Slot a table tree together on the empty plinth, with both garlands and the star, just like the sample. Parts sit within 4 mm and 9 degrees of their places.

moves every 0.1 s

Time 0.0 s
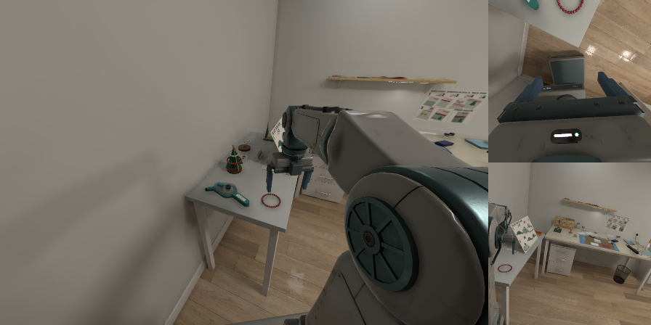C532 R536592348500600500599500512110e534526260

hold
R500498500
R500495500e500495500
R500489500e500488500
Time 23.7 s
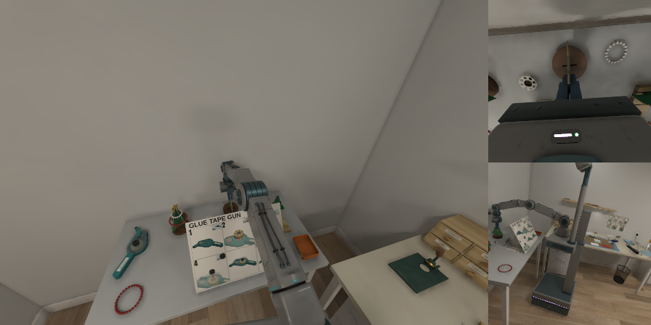C532 R478682428500600500596500529003e508600349

R500505500
hold
hold
R500500500
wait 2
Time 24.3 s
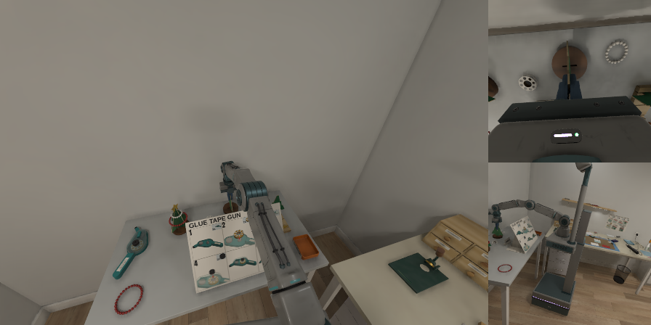C532 R478682428500600500596500529003e507600349

hold
R500500500500500500516
hold
hold
hold
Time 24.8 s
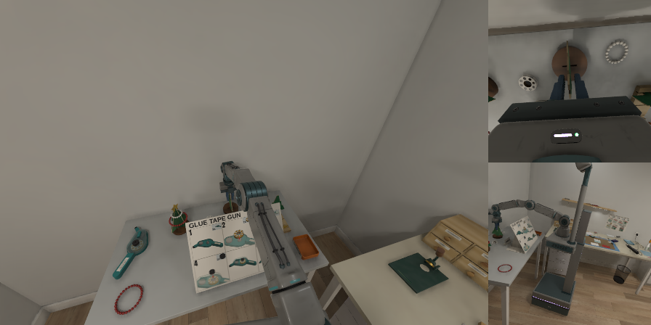C532 R478683428500600500596500529019e507600349

R500497500
R500489500
R501478500
R502466499500499500500
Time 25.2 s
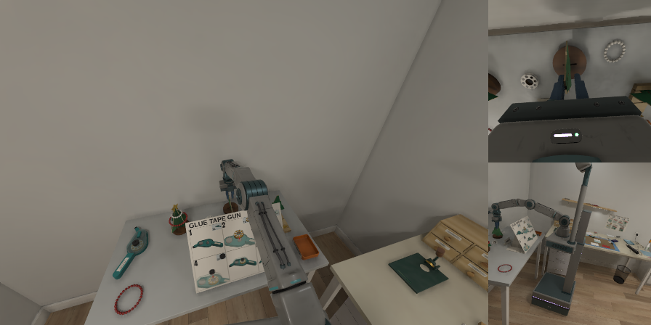C532 R478678428500600500596500529019e508598349

R505460499500497499503
R512465498500492499500
R520474497500487500500
R525481496500483500500
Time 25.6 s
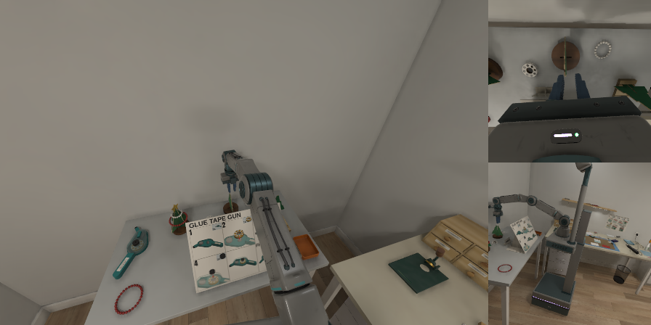C532 R483664428501600500592499540022e511588346

R528486496500481500500
R528490496500480500500
R528491496500481500500
R529492495500481499500
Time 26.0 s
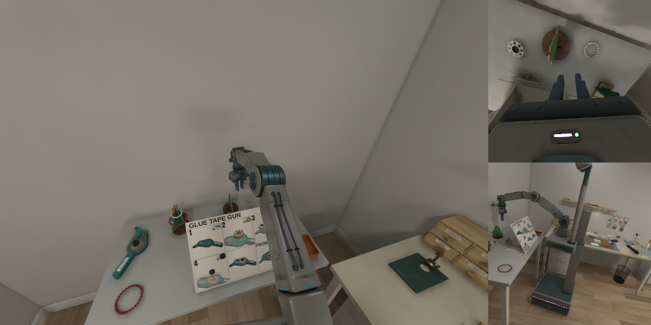C532 R495659426501600501577499564022e519579344

R530494495500481499500
R529495495500481500500
R530496495500481500500
R530496496501480500500
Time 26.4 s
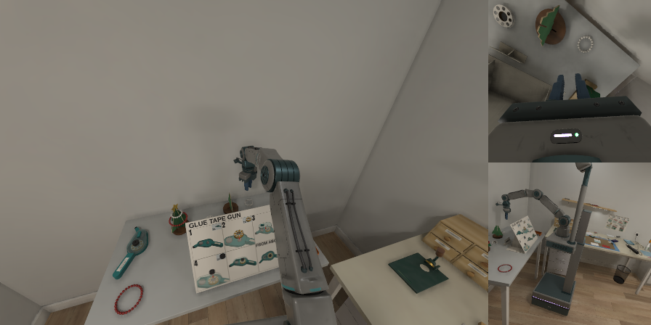C532 R507657424501600501556498583022e528573342

R529497496501480500500
R530497495500481500500
R530498495500481500500
R530499495500481500500
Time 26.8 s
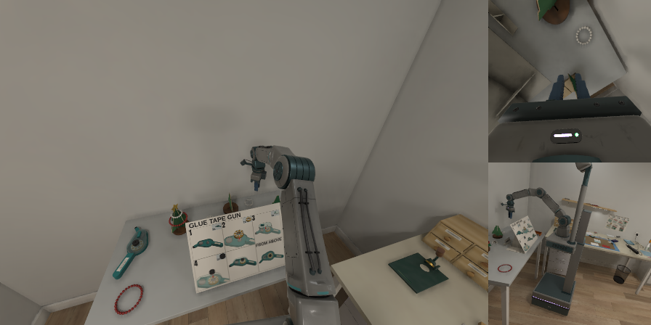C532 R520655422501600502530498595022e537569340

R530500495500481500500
R530500496501481500500
R529500496501481500500
R529501495500481500500
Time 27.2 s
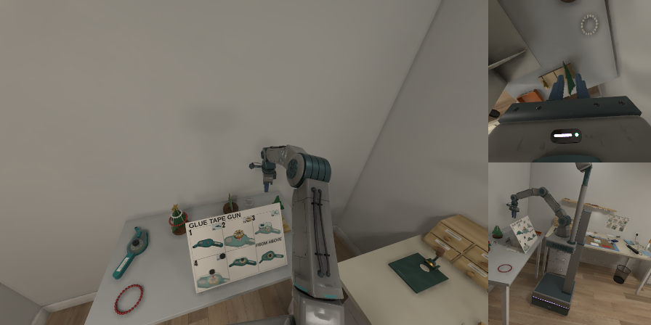C532 R532656420500600503502497600022e546567337

R530503495500481500500
R531505495500482500500
R528507495501485500500
R521511496500491500500
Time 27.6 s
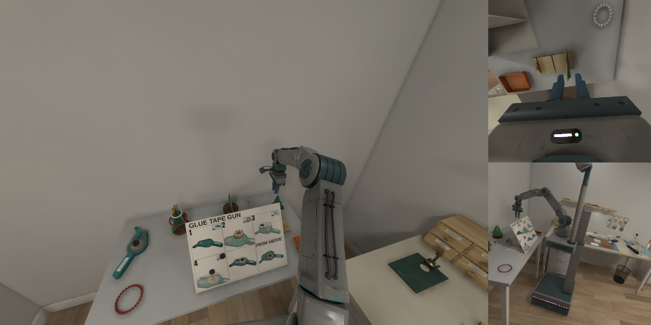C532 R545658418499600503476497597022e554566336

R513511498500496500500
R506506500
hold
hold
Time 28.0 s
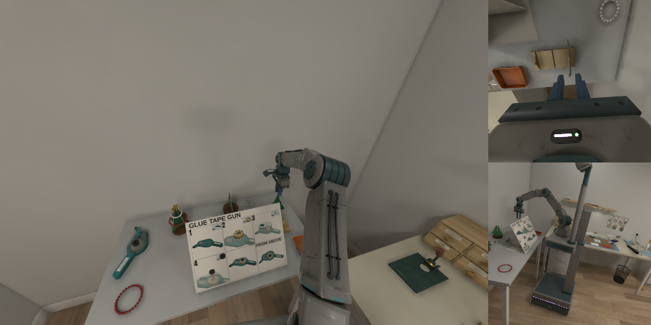C532 R548660418499600503473497596022e557568336

R500500500
R500502500
R500507500
R501513500500499499500
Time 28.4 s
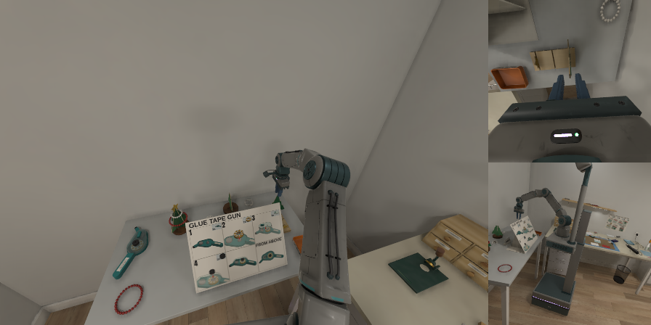C532 R548662418499600503473497596022e557568336

R501518501
R500519501
R499516500
R499511500
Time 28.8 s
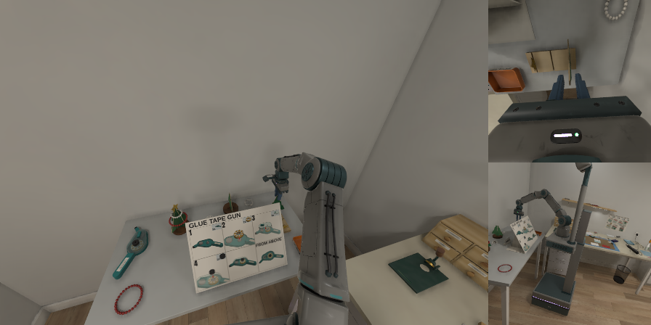C532 R548669418500600503472497596022e557571338

hold
hold
R500500500500500500478
hold
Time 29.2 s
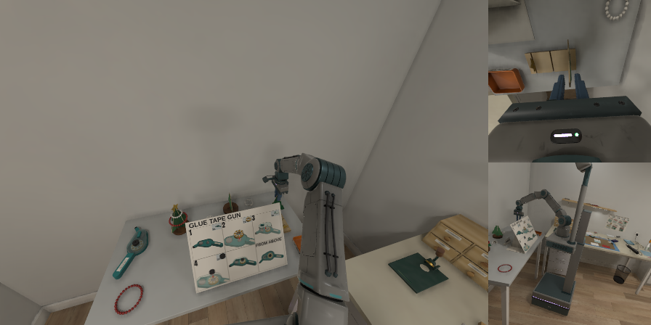C532 R548670418500600503472497596004e557572339

hold
hold
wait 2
R500491500
R499481500
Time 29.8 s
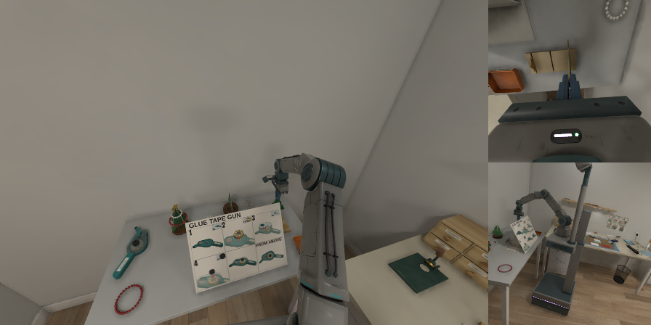C532 R548669418500600503472497596002e557571338

R491470500
R481464502
R468463504
R460466506499500500500
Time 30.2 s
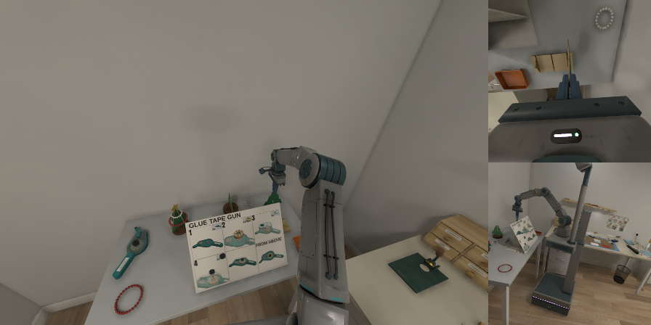C532 R543657419500600503472497596002e552566336

R454471507
R452474508499500500500
R451477507
R450478507499499500500
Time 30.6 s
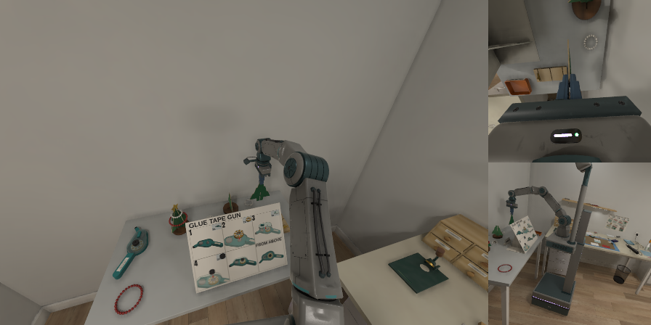C532 R521644422500600502472498596002e541566337

R449480508
R449482508
R448484508499500500500
R448486508
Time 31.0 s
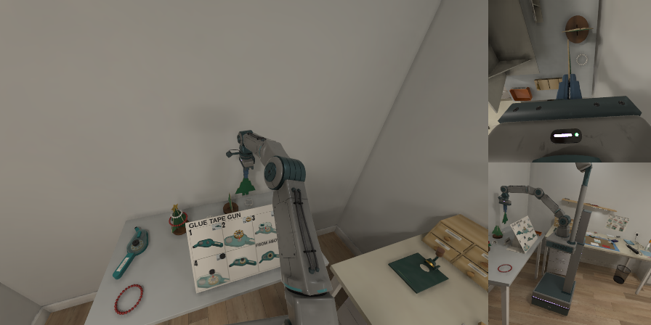C532 R499636425500600501471499596002e527572342

R450490509
R454494508
R467501505
R480507502
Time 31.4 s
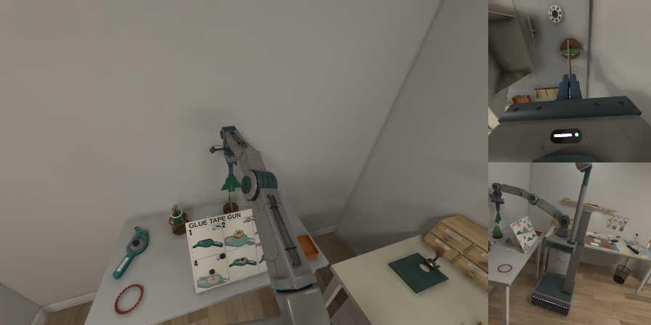C532 R481633428500600500471500596002e511587346

R493505501
hold
R500500500
hold
R500501500
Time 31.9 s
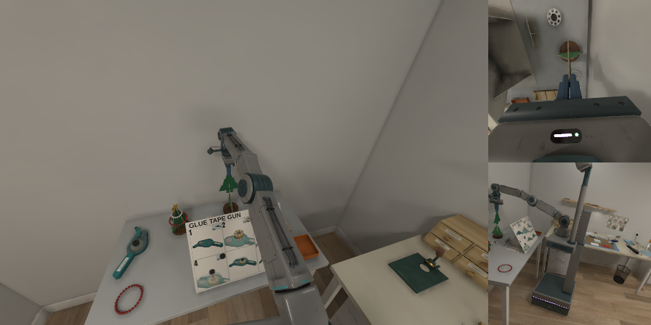C532 R478634428500600500471500596002e509590347

R500504500499499500500
R500507501499499499500
R499510501
R500511500
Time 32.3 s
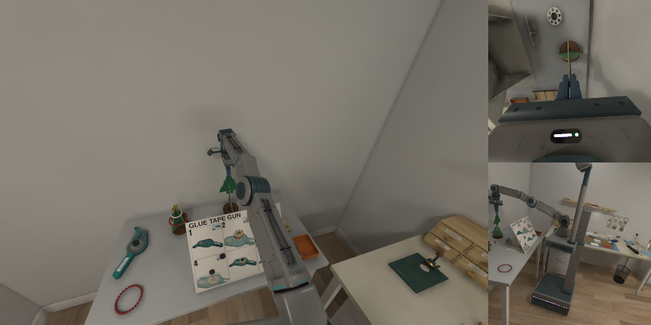C532 R478637428501600499470501595002e508593347

R501514499
R501517500
R500519500
R500521500
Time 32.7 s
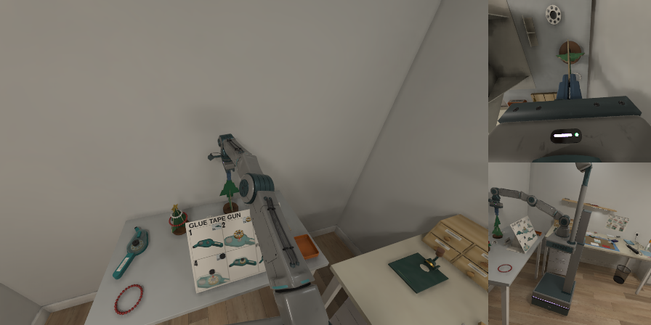C532 R478644428501600500470501595002e511590347

R500522500
R500523500
R500522500
R500522500
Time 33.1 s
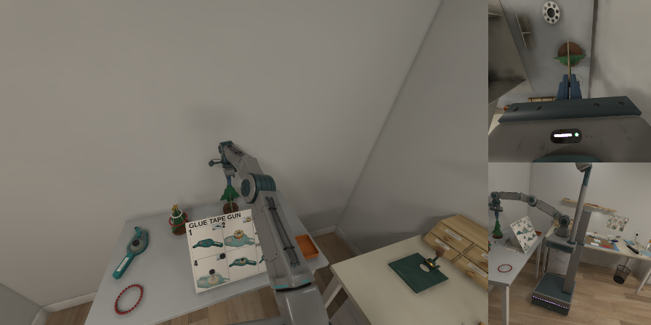C532 R478654428501600499470501596002e512591348

R500522500
R500522500
R500521500
R501520500
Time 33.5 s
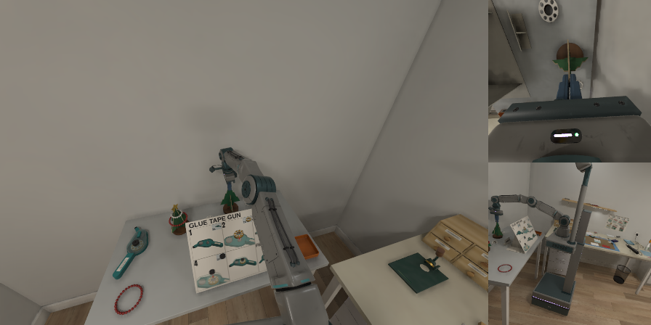C532 R478663428501600500470501595002e512593349

R501516499
R500513500
R500510500
R500510500
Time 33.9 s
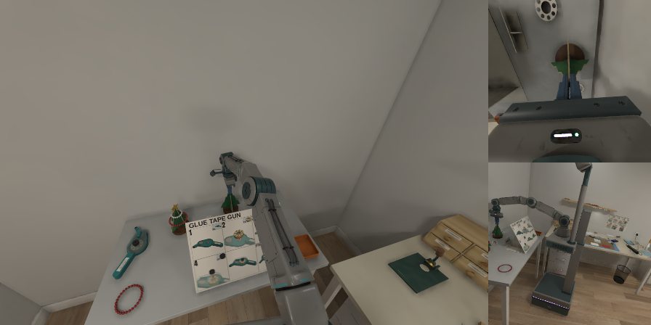C532 R478669428501600500470501595002e513595349

R500506500
hold
hold
R500502500500500500516
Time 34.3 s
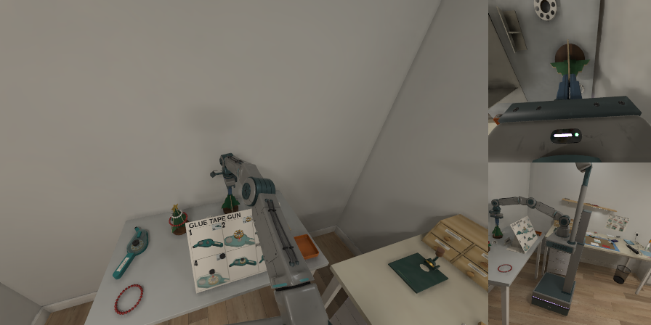C532 R478670428501600500470501595002e513596350

hold
hold
hold
R500497499
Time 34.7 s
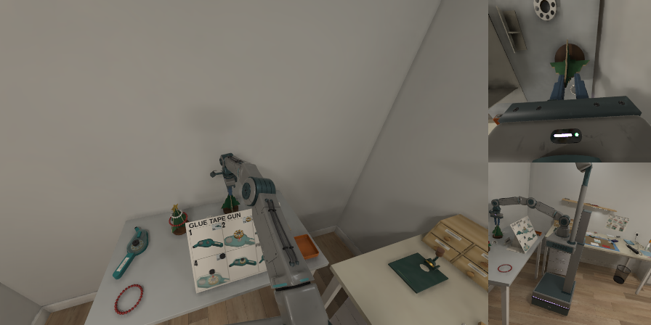C532 R478670428501600500470500596018e513596350

R500488499
R498478499
R495473496
R486477488500499499540
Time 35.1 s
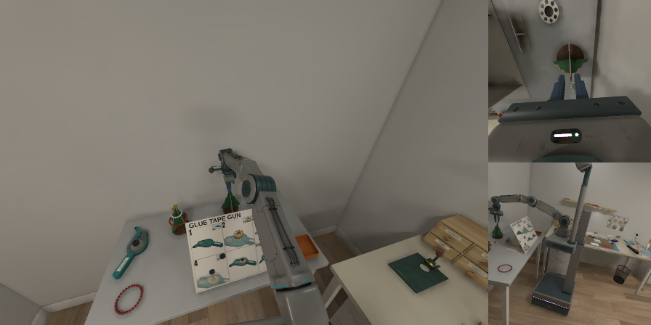C532 R477661427501600500470500596018e512592348

R475484478500498499540
R465491469501496498540e491473487
R461497463501494496540
R461502461501492495540
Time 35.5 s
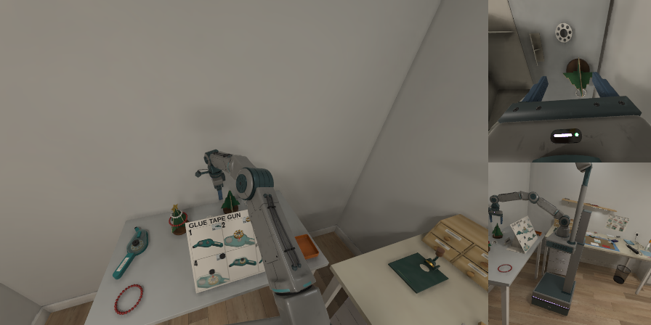C532 R462659413505600501464501593098e508581343

R461505460502492495521
R461507460502492496500
R462507459502492496500
R463509459502492496500
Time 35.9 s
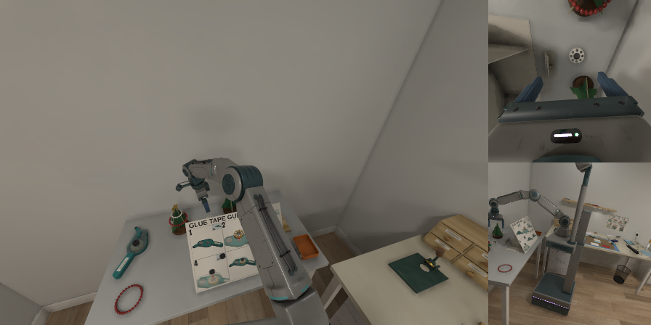C532 R448661398511599505454500589110e499574336

R464509459502492495500
R464511458502492495500
R464511458503492496500
R465511458503492496500
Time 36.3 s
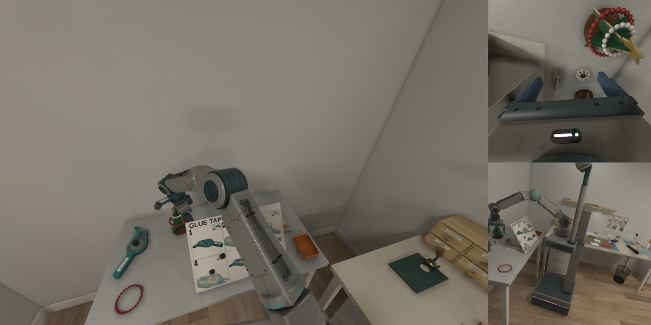C532 R431666379517598512443500582110e488572328

R466511458503492496500
R466513457503492496500
R467514456503492496500
R468514456503492496500
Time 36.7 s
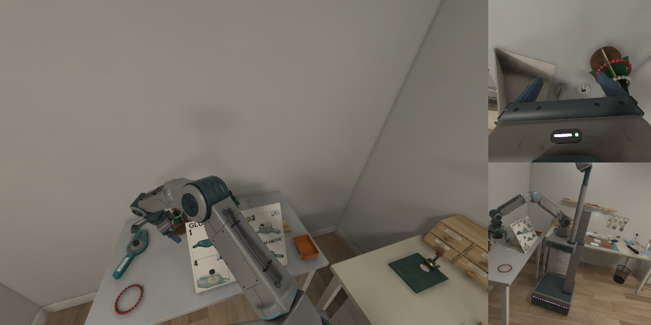C532 R419671363521596517435500576110e476573319

R468514457503492497500
R469515457504491497500
R469515456504492497500
R470516455504492496500
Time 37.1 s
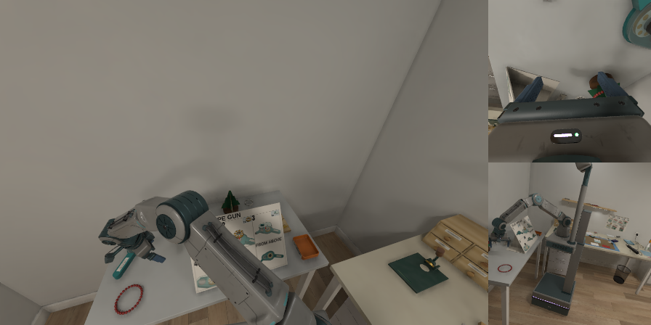C532 R404678342523594526425500566110e465578309

R471518456504492496500
R472520456504492497500
R473521456504492498500
R474523458503493498500
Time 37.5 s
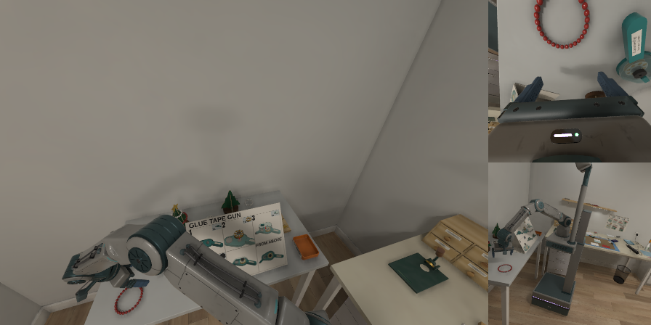C532 R392687323524591534418500557110e453586297

R477526460502495498500
R483526469502496499500
R491522482
R496514493
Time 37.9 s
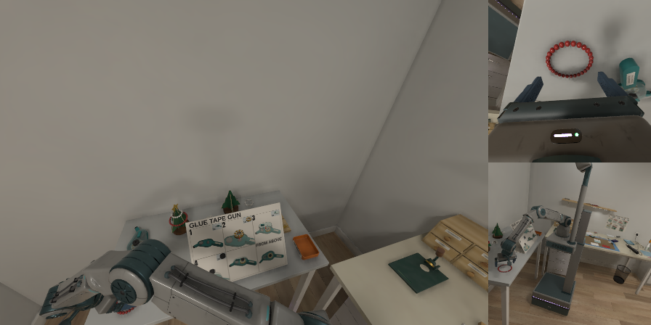C532 R386697312524590537415500553110e446597288

R499507498
hold
hold
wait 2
R500506501
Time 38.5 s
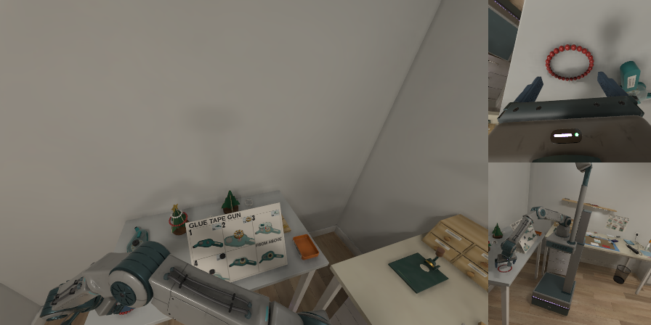C532 R385698312523590537415500553110e446598288

R499513501
R499516501
R500514500
R501508500
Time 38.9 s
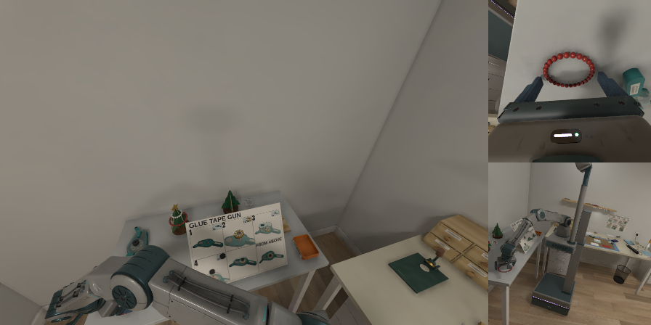C532 R385703312523590537415500553110e445603288

hold
hold
R500500500500500500482
hold
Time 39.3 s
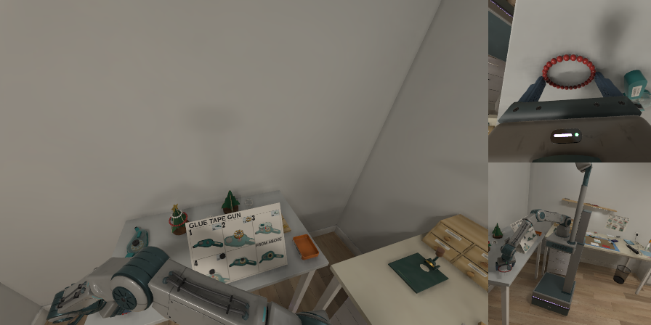C532 R385704312523590537415500553099e445603288

R500500500
hold
hold
R500500500500500500490
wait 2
R500490500
R501480501
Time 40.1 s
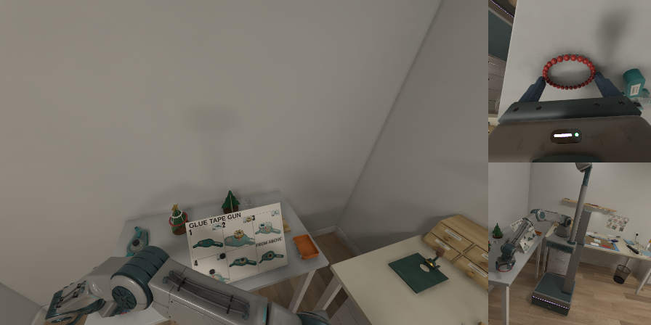C532 R385701312523590537415500553098e445602288

R503469506500499500500
R507463512e512471511
R511460520500498500500
R515462527499497500500
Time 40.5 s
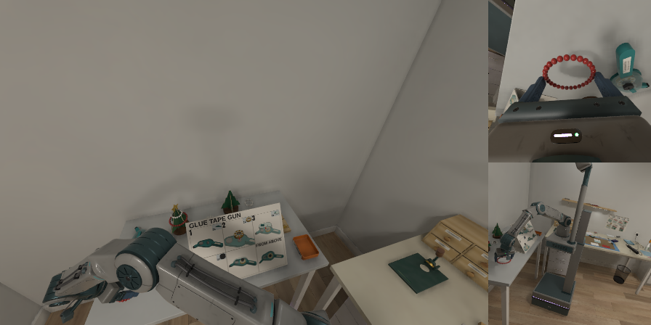C532 R387689317522590538414500552098e449591291

R519466534500496500500
R523469539500496499500
R526473542500496499500
R527476544500496500500
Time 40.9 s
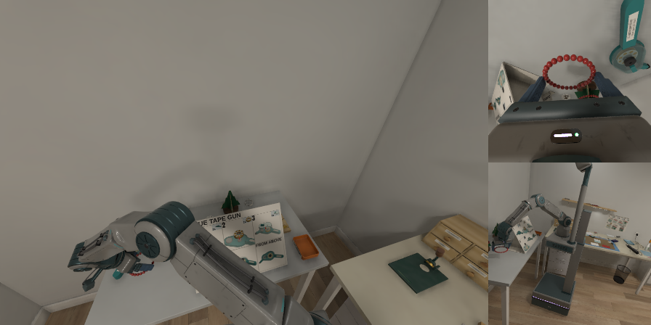C532 R398674335520590539411500546098e459578299

R529480544500495500500
R530482544500495500500
R531484545500496499500
R532486545500496499500
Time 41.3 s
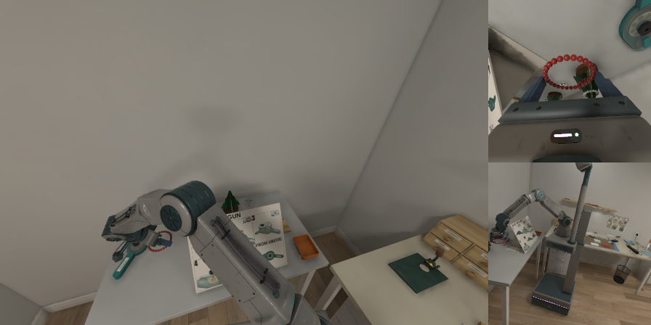C532 R411667354518590540408501540098e470569307

R533488545500495500500
R533488545500495500500
R534489544500496500500
R535491544500496500500
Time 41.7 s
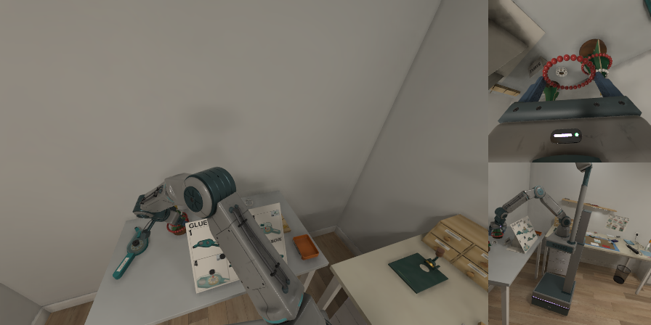C532 R425662373515590541406501533098e481564315

R536493543501495500500
R536493543501495500500
R536493543500496500500
R537494543500496500500
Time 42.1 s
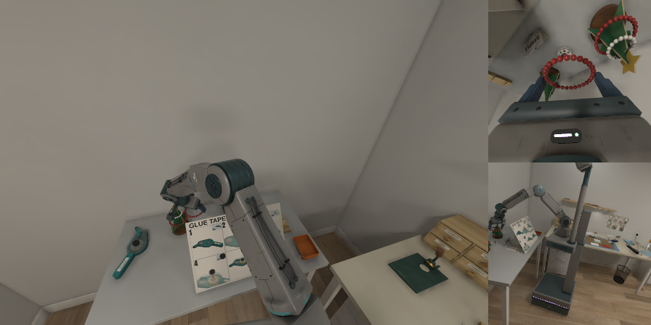C532 R440659391513590542404501527098e492562321

R538495542500495500500
R538495541500495500500
R538496541500496500500
R539498541501496500500
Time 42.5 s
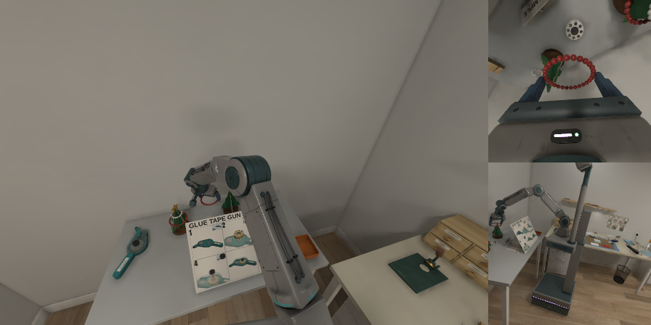C532 R456658409510590543402501520098e503562328

R540499540501495500500
R540499538500495500500
R540502536500497500500
R537504533500498500500
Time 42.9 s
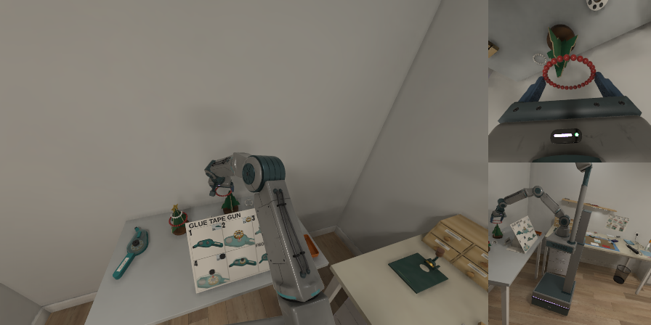C532 R471658423508590544401502515098e513566335

R527507524
R517508514
R507505506501500500500
hold
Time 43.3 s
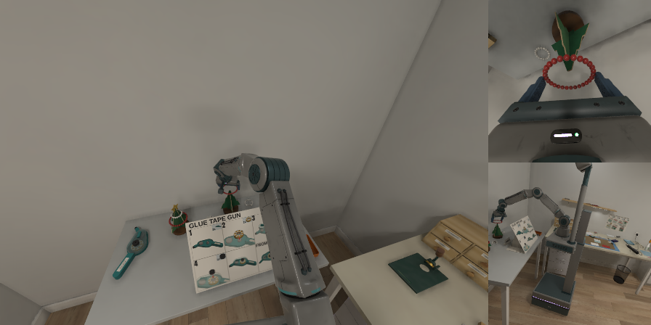C532 R479661430507589544401502514098e518570339

hold
hold
R500509500
R500519499
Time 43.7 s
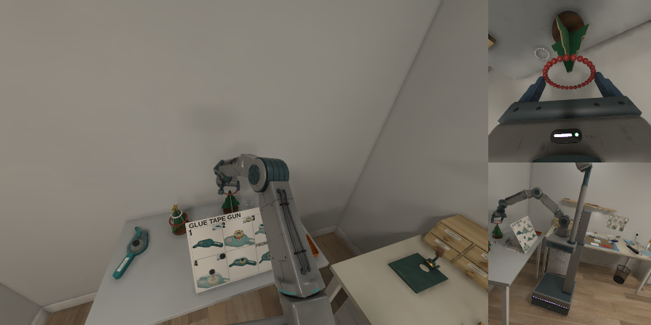C532 R479662430508589544401502514098e517570339

R500530499500500501500
R499535499
R499537499
R499535499
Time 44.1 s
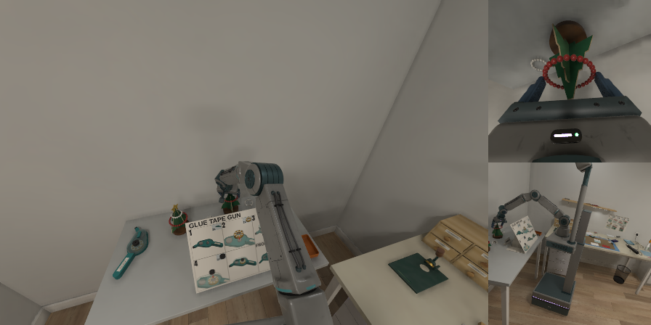C532 R479676430507590544401501514098e515576342

R500527500
R501518500
R500513500
R500511499
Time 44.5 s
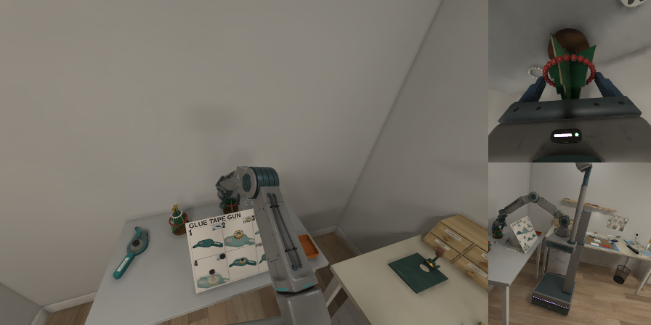C532 R479686430507590544401501514098e513581344

R500507500
hold
hold
R500501500500500500514
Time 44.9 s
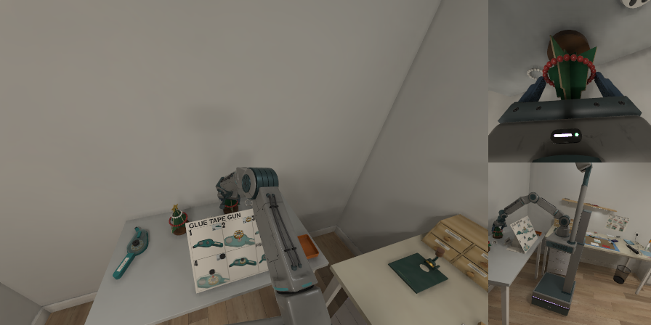C532 R479686430507590544401501514098e513582345

hold
hold
hold
R500495500
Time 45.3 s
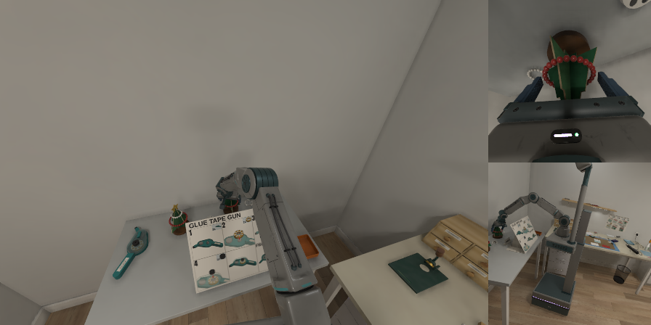C532 R479687430507590544401501514110e513582345

R500486500
R500474500
R501463500
R504458497499501500468
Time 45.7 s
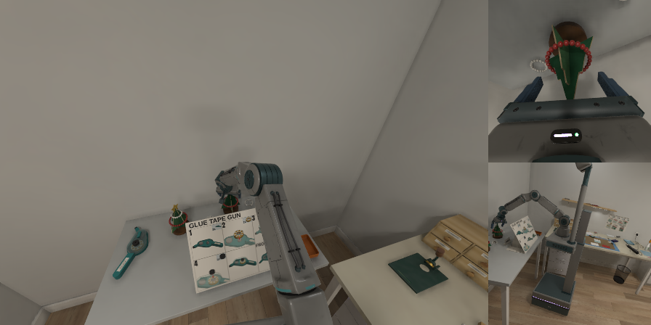C532 R479675430507589544401500514104e515577342

R510458492499502500500
R520462487500504500500
R530467483500507500500
R537479484500508500500
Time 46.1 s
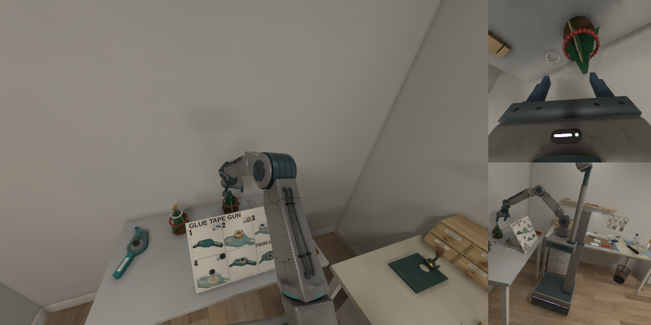C532 R488659424510589544402500521078e521564335

R538493489500507500500
R535509498499506500500e516498500
R532523508499507500500
R527535516499508500500
